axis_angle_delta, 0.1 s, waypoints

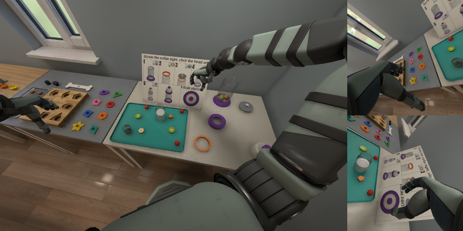R 519 -297 225, 0 0 -100, 94 33 0, 51, tips 13 7 105, 20 71 106, 6 71 105, -8 34 55. L 462 279 300, 0 -1 -100, -100 0 0, 81, tips 13 10 103, 18 -89 104, 3 -89 105, -11 -90 102. Base. Head -20 54. Camera 122 -25 612, 55 -20 -81, -34 -94 0

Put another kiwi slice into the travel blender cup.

right position: 0.2 6.3 -1.0; rotation: 0.46 0.30 0.84 0.3; gripper: 5.1; thumb: -0.1 0.1 0.0; index: 0.0 0.0 0.0; middle: 0.0 0.0 0.0; ring: 0.0 0.0 0.0
left position: 0.0 0.0 0.0; rotation: 0.87 0.50 0.04 0.4
base: 0.0 0.0 0.0
head: 0.1 -0.3
